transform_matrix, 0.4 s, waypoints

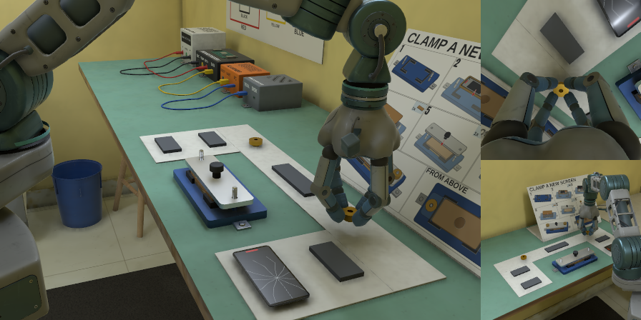R 515 -287 46, 1 0 -100, 39 92 0, 23, tips 0 -20 157, 21 0 157, 0 21 157, -21 0 157. Base. Camera -73 -592 387, 69 61 -39, 67 -74 2
matrix: -0.922 0.387 0.006 0.515 0.387 0.922 -0.001 -0.287 -0.006 0.001 -1.000 0.046; gripper: 0.023; thumb: 0.000 -0.020 0.157; index: 0.021 0.000 0.157; middle: 0.000 0.021 0.157; ring: -0.021 0.000 0.157
base: 0.000 0.000 0.000

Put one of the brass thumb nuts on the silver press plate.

matrix: -0.997 -0.075 0.001 0.476 -0.075 0.997 0.001 -0.209 -0.001 0.001 -1.000 0.075; gripper: 0.008; thumb: 0.000 -0.012 0.153; index: 0.009 0.000 0.151; middle: 0.000 0.008 0.151; ring: -0.008 0.000 0.151
